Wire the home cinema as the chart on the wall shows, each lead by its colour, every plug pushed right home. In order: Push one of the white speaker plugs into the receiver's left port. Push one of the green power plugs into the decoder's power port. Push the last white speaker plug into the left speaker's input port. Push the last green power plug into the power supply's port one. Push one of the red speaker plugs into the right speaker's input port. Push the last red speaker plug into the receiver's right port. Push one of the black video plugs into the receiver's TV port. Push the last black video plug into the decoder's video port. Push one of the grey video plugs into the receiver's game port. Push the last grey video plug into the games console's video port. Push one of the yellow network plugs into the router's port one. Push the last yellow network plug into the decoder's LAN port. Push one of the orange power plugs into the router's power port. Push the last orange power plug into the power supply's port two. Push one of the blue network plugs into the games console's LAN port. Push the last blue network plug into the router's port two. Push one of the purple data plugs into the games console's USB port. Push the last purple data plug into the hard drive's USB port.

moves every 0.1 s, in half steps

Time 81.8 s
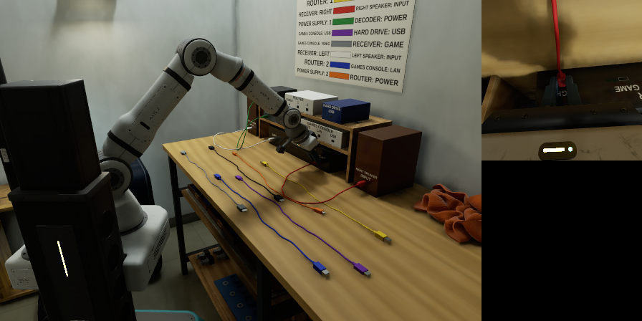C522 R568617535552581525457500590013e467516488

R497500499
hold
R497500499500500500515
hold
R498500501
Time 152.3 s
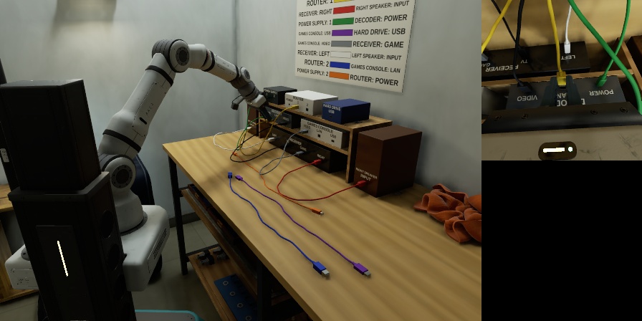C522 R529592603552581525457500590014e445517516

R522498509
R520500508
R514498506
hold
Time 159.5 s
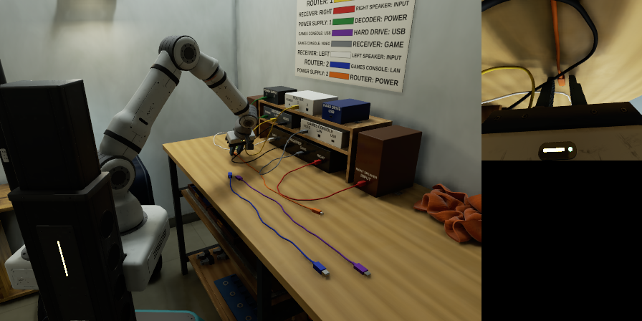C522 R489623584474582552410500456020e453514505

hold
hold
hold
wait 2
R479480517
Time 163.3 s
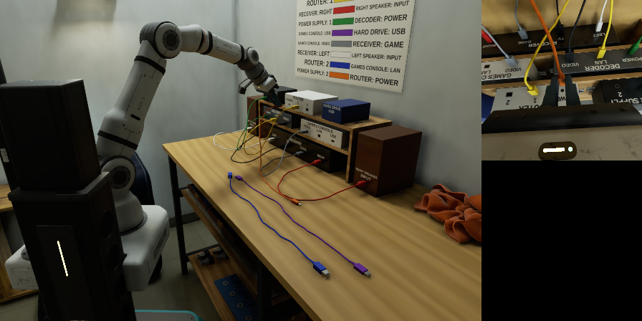C522 R537572580553581525456500590011e442505499

R508500503
hold
hold
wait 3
R511498504
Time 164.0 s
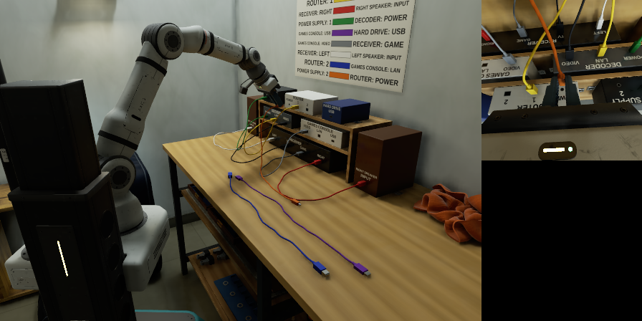C522 R538572580553581526456500590011e443506499

R524496508501502502500
R529498510
R524500508
R520498508
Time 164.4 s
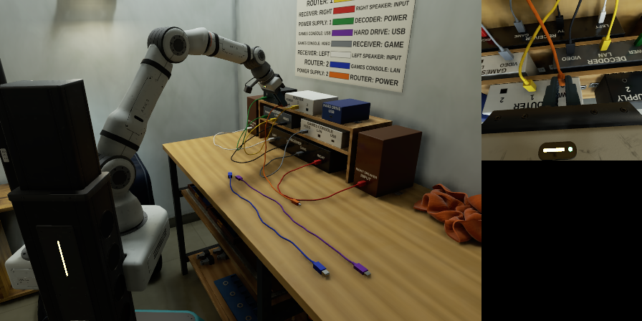C522 R542571582553581525457500590011e447508502

R518498509
hold
R512498505
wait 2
R515500508
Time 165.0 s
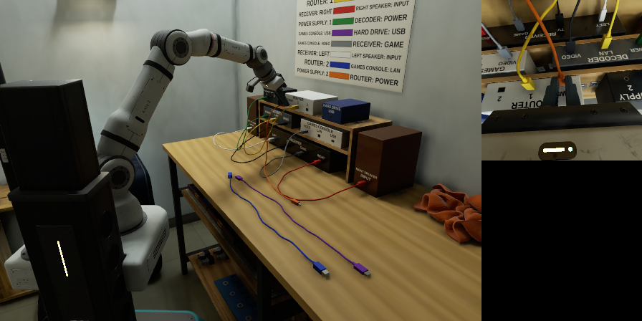C522 R543571582551582525457500590011e448510503

R518502509
R518502509
R512502505
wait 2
R512502507
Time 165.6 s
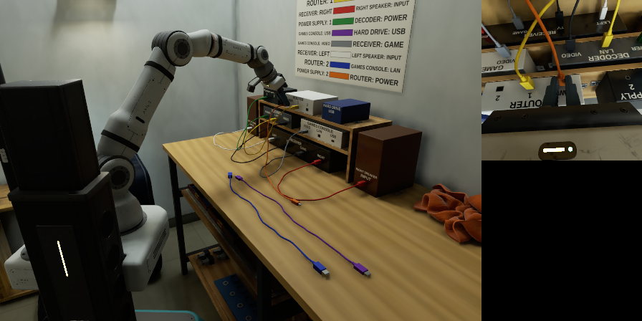C522 R544571583552582525457500590011e449511503

R514502506
hold
R515502508
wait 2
R506500504
R497500499
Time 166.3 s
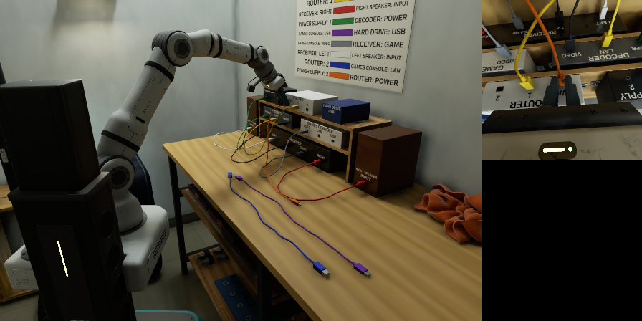C522 R544571583552582525457500590011e449511503

R496500497
hold
hold
R497500499498500501515
hold
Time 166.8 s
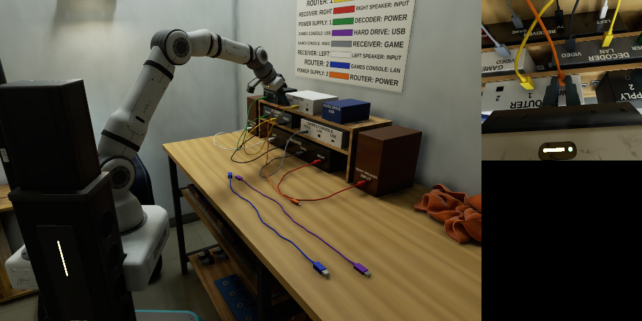C522 R544572583553581526457500590011e448510503

R500500500
hold
R500498500
hold
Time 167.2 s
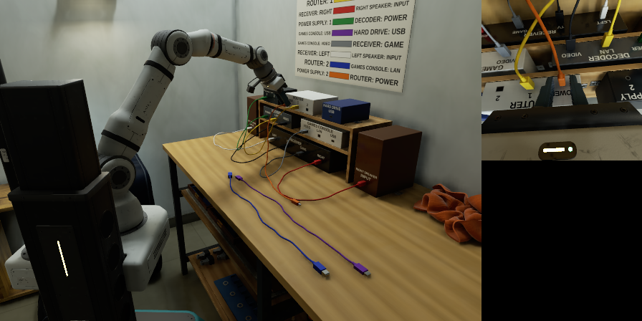C522 R544572583553581525457500590026e448510503

hold
hold
R500500500
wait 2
R476470487500504500508
R454440474500510500500
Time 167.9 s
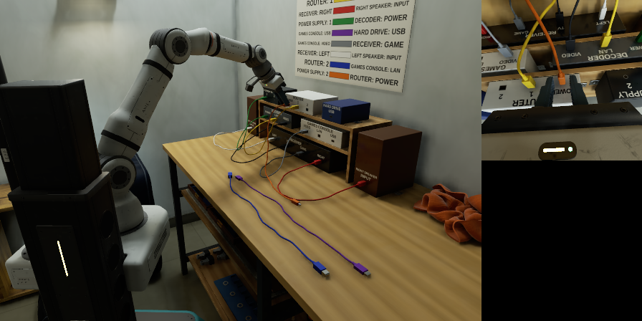C522 R542568582553581524459500591026e447509502

R433428455500520500500
R435448441500532500500
R453486423498538501500
R476514407498540501500
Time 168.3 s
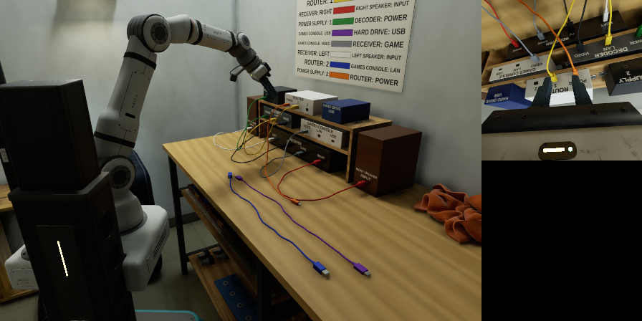C522 R530560568557581512479500598034e436500494

R499540398499538503500
R507548396501536502500
R508552395500534500500
R508554398498534501500
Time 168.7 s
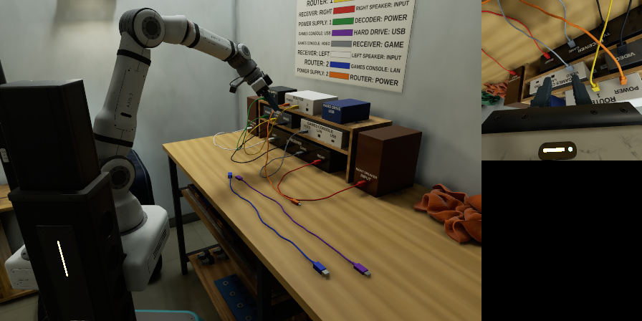C522 R531568550558581500501499600034e433497487

R508552398498534501500
R508552398500534500500
R508552398500534500500
R508552398498534501500
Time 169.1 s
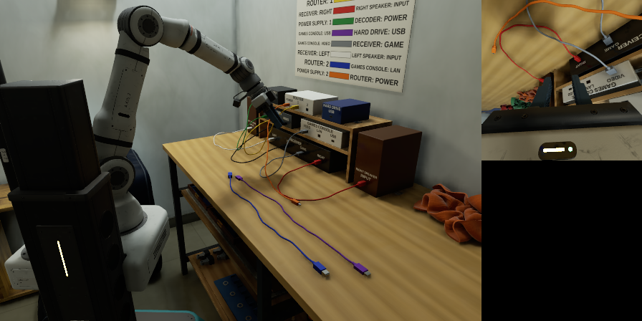C522 R533581527556581484528500596034e433496483

R508552398498534501500
R508552398500534500500
R506552399500534500500
R506550399501534502500
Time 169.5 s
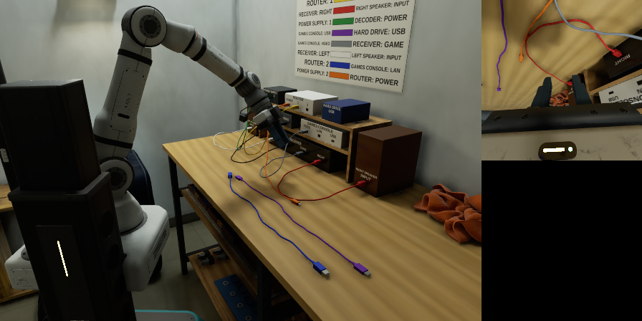C522 R534591506550582471550500587034e436496480

R506552399499534503500
R506552399498534501500
R504552400498534501500
R505548402500534500500
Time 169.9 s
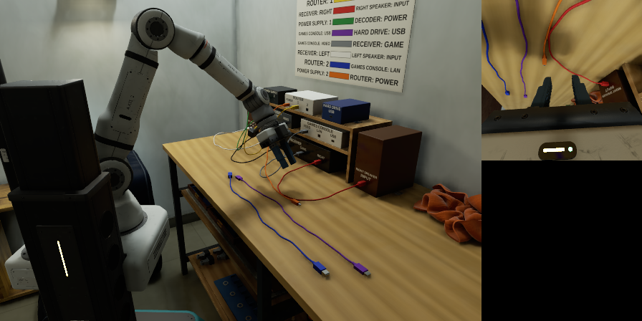C522 R535601488543582462567500574034e442498477

R504544413500530500500
R503536429500524500500
R501526448500516500500
R502518463500512500500
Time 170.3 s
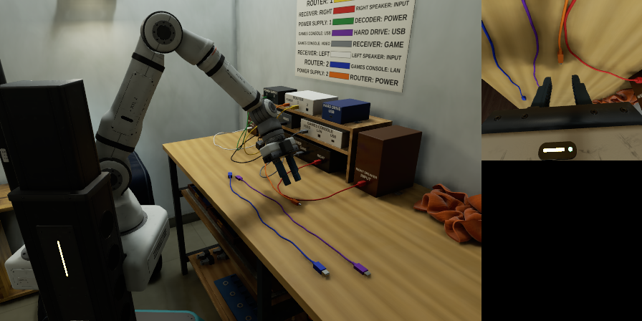C522 R536608472535582455579500562034e448500475

R501510479500508500500
R500506491
R500502496
hold
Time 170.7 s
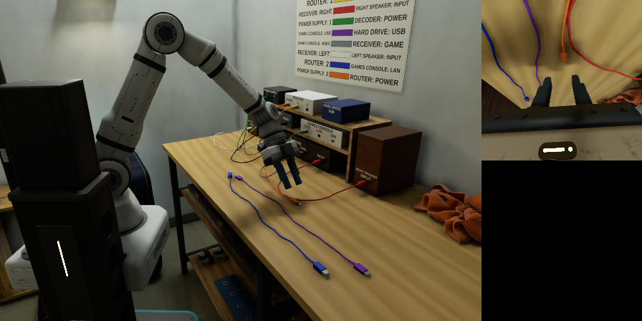C522 R536610469533582454581500559034e449500474

hold
hold
R506534504500502500495
R510564506497504499500
R509568505
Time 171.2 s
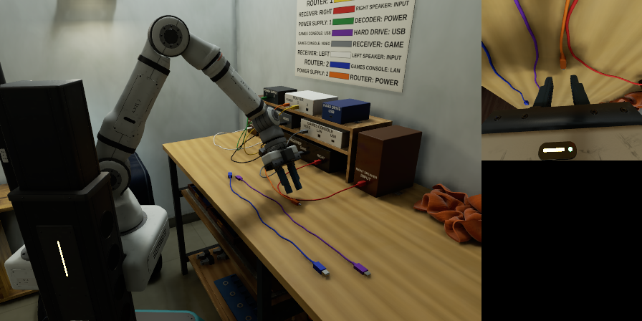C522 R537616470533582453582500558029e454503476

R504544503500502500500
R500524500
R500516500
hold
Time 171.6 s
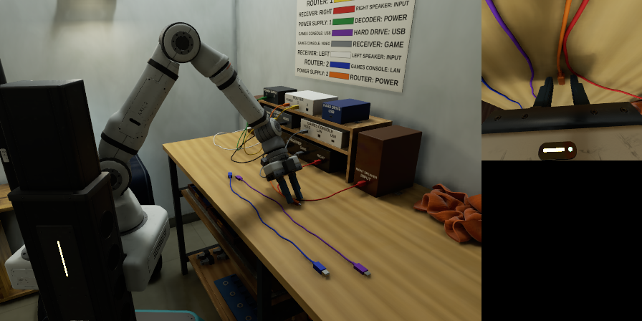C522 R537623470532582453582500557029e458506478

hold
hold
R500500500500500500471
hold
hold
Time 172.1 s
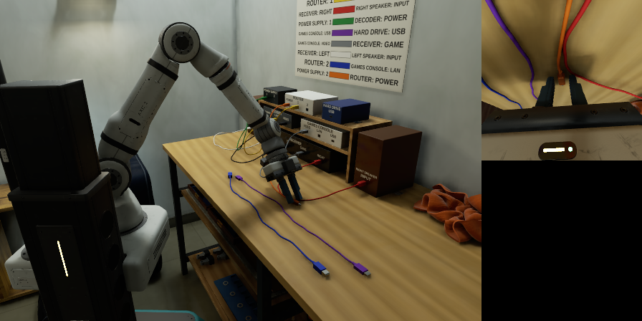C522 R537623470533582453582500557020e458506478

hold
hold
hold
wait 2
R490480494
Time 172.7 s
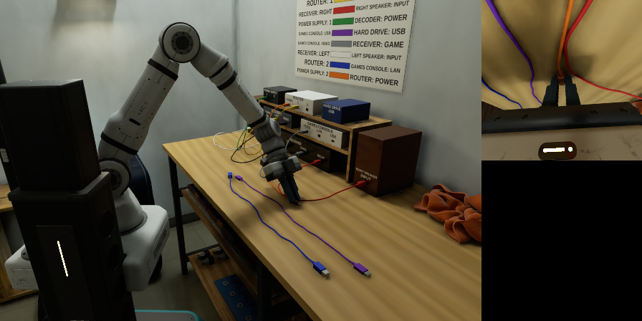C522 R537623470533582453582500557011e458506478

R480456492500498500500
R467432505500492500500
R456426528500486500500
R450428556500478500500
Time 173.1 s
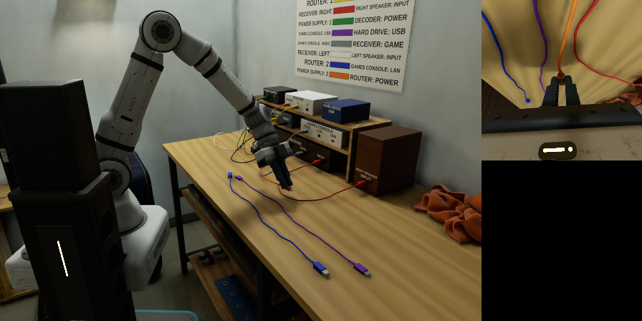C522 R530610473536582455578500563011e447499475

R445436579498472501500
R444442590498468501500
R444444595500466500500
R443444593500466500500
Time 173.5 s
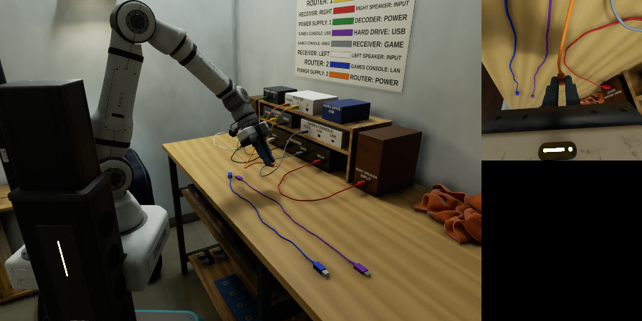C522 R520599489544581462564500577011e431493474

R446444594500468500500
R444444595500468500500
R446442594500466500500
R449444599500466500500
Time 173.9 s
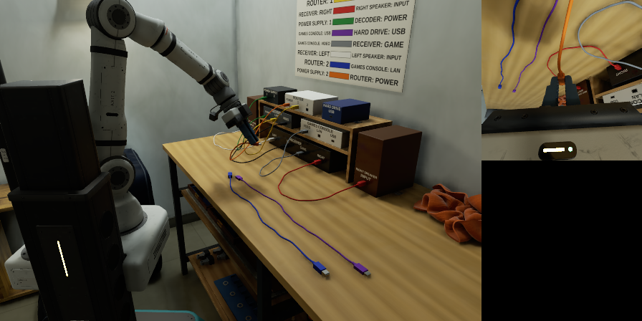C522 R508586510553581475542500591011e419490471

R456448604501466502500
R468452612501464502500
R479456615500464500500
R494462619502464499500
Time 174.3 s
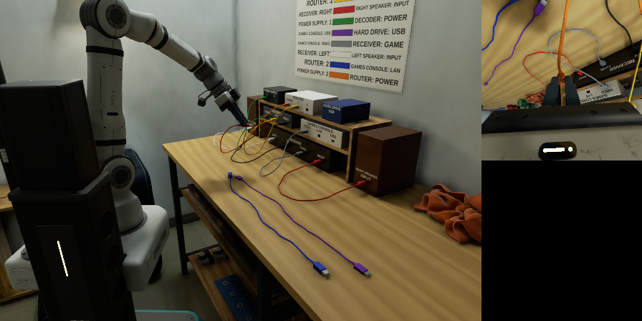C522 R501576533558581488519501598011e415490472

R506470624502466499500
R515474624502466499500
R517476625500466500500
R519476624500466500500
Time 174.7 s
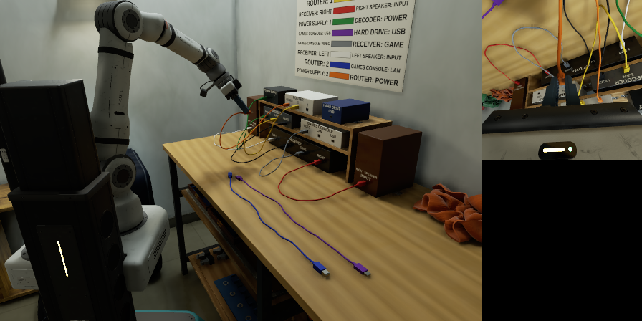C522 R504571554559581500498501600011e420492481

R520476626502466499500
R520478626501466497500
R521478624501466497500
R523480623502466499500
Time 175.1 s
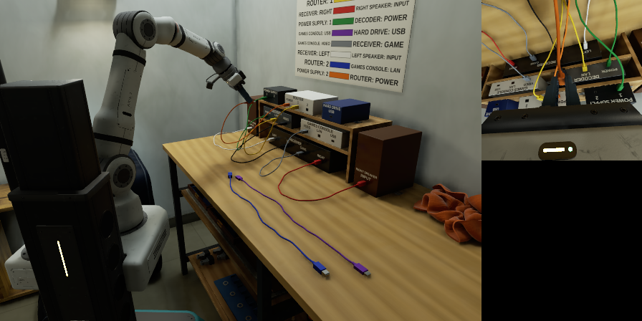C522 R507567580557581514475501597011e426498494

R527484618502468499500
R540500603502474499500
R552516586502482499500
R558528558502490499500
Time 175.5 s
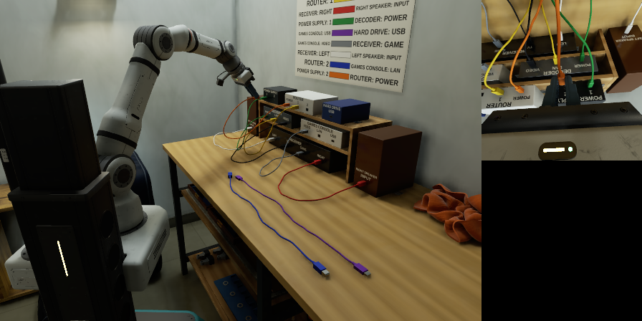C522 R516567602554581525457500590011e434507508

R553530534
R540520518
R528510511
R517504507
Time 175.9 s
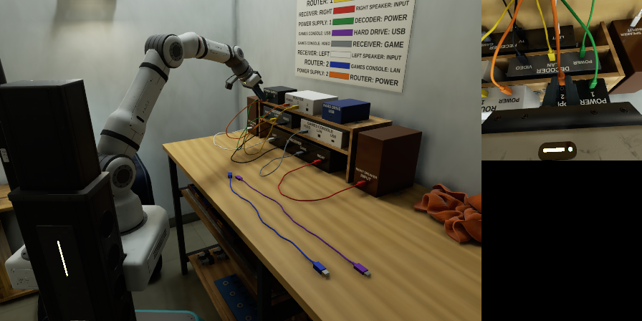C522 R523571606554580526456500590011e440513514

hold
R504500500
hold
hold
R500500500
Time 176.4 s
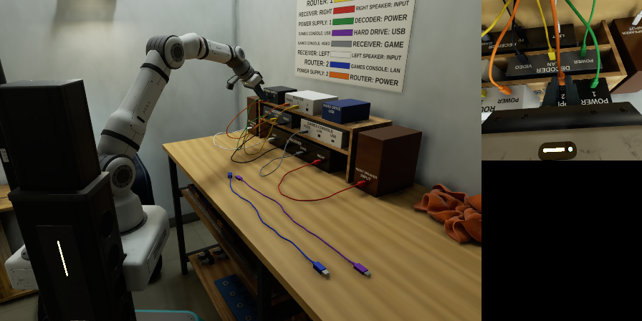C522 R524571606554580526457500590011e441514514

R501500502
R512500505
R525502510
R530504512
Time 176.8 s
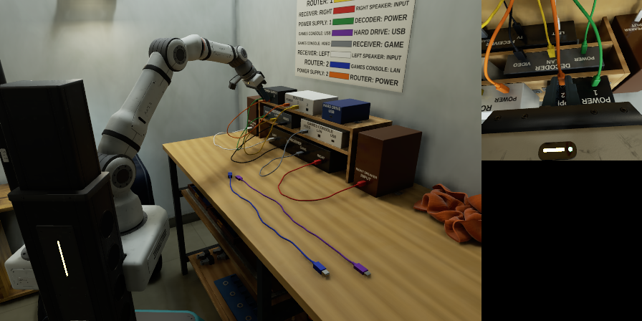C522 R527571608554580525457500590011e443516516

R528504511501500502500
R523500511
R520498508500500500500
R517500507
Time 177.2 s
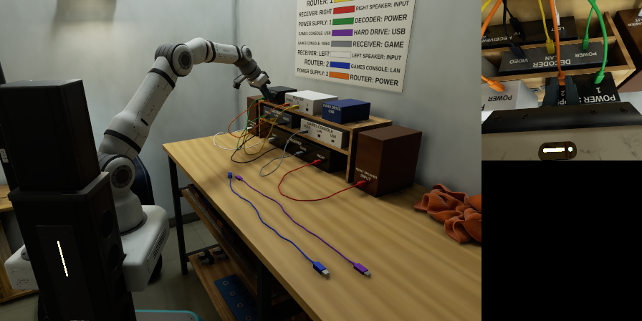C522 R531571609552582525457500590011e446520518

hold
hold
R515502508
R520502508
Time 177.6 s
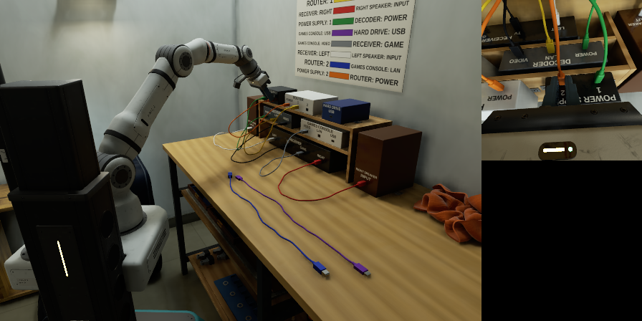C522 R531571609552582525457500590011e447521519

hold
R512502507
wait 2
R514502506
R515502508
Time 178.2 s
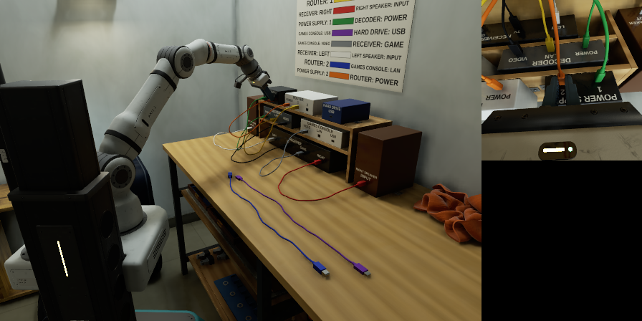C522 R532571610552582525457500590011e447522520

hold
hold
R506502504
R497502499
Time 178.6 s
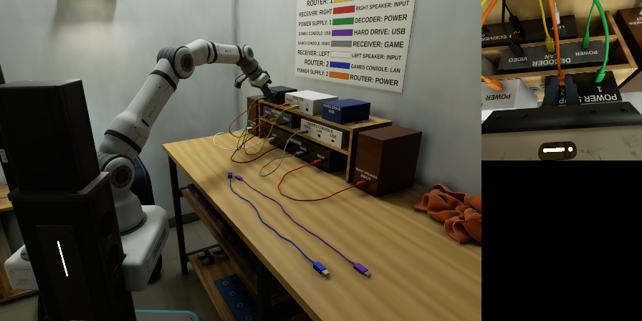C522 R532571610552582525457500590011e447521520

R495502498
hold
hold
R497500499499500503515
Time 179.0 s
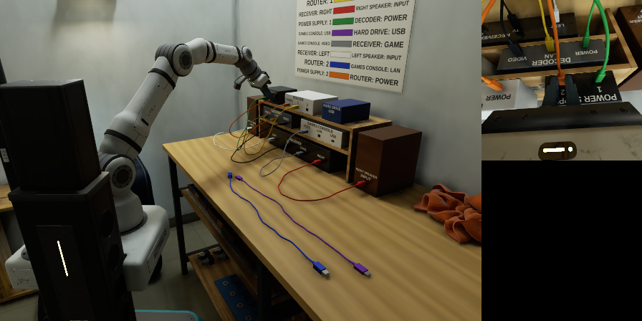C522 R532571610554580526457500590011e446520518

hold
R498500501
R500500500
hold
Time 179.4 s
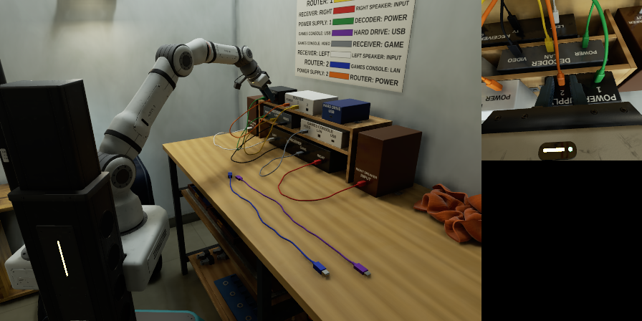C522 R532572610553581526457500590026e446520519

hold
hold
hold
R477468489500496500511
R450438476500492500500
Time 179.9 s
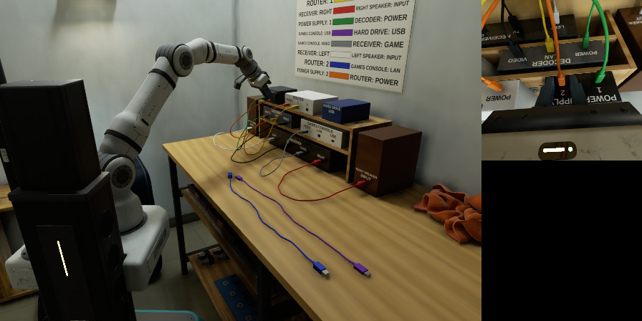C522 R530570609552581526456500590026e446519518

R423426462500482500500
R413444454500474500500
R409474442498470501500
R408498432498468501500
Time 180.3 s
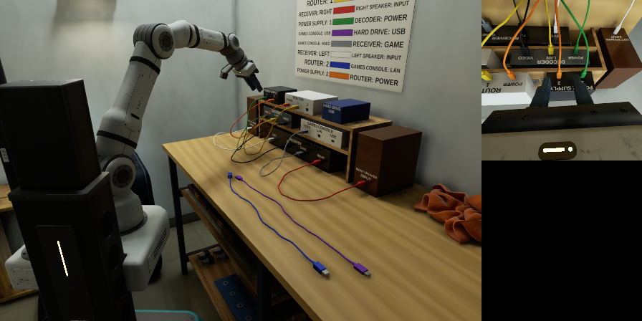C522 R514559600548581534442500581037e434504503

R414524425498468501500
R421536421500468500500
R431546416499468503500
R440552411499470503500
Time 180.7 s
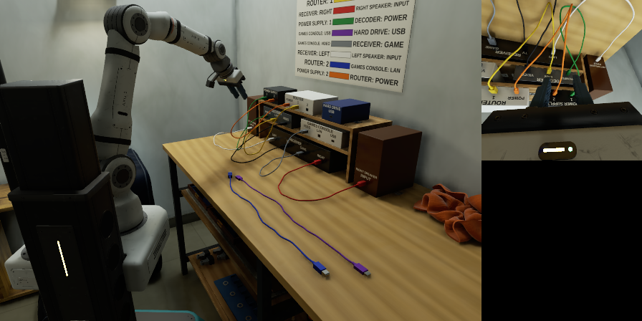C522 R497565584539581544425500566037e422494484

R449558411498470501500
R456558412498470501500
R468550427498476501500
R479542444498480501500
